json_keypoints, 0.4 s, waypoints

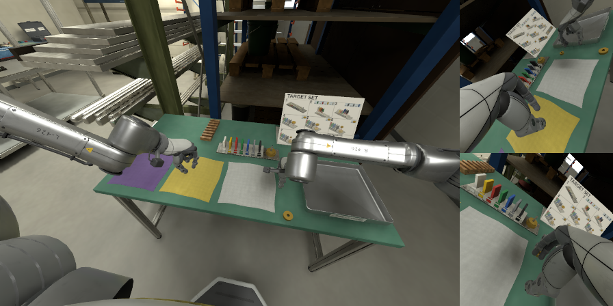R 552 -125 110, 2 -1 -100, 99 -11 2, 52, tips 13 17 134, 26 85 136, 7 85 135, -11 43 71. L 471 227 201, 0 -1 -100, -83 56 0, 7, tips 16 -34 134, 17 -68 135, 7 -47 80, -11 -43 71. Base. Head 10 44. Camera 136 15 634, 71 13 -70, 18 -98 0
{"right": {"points": [548.9, -124.0, 230.4, 516.1, -120.9, 109.5, 587.3, -129.0, 111.3], "thumb": [13.1, 17.4, 134.2], "index": [25.6, 85.2, 135.6], "middle": [6.6, 85.3, 135.0], "ring": [-10.9, 43.4, 71.4]}, "left": {"points": [471.7, 227.4, 321.2, 460.0, 234.1, 201.2, 482.2, 218.9, 201.2], "thumb": [15.9, -34.2, 134.3], "index": [17.0, -67.7, 135.4], "middle": [7.1, -47.0, 80.0], "ring": [-10.8, -43.5, 71.3]}, "base": [0.0, 0.0, 0.000], "head": [0.176, 0.768]}

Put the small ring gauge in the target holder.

{"right": {"points": [454.4, -170.0, 203.0, 419.7, -161.0, 82.8, 490.7, -179.3, 83.2], "thumb": [12.8, 16.4, 134.3], "index": [25.8, 85.7, 135.7], "middle": [6.5, 85.8, 135.1], "ring": [-10.9, 43.5, 71.8]}, "left": {"points": [471.6, 227.1, 321.2, 460.2, 233.8, 201.2, 482.1, 218.9, 201.2], "thumb": [16.0, -33.8, 133.9], "index": [16.9, -67.6, 135.4], "middle": [7.1, -46.2, 79.4], "ring": [-10.8, -43.5, 71.4]}, "base": [-0.2, -0.1, 0.000], "head": [0.176, 0.771]}
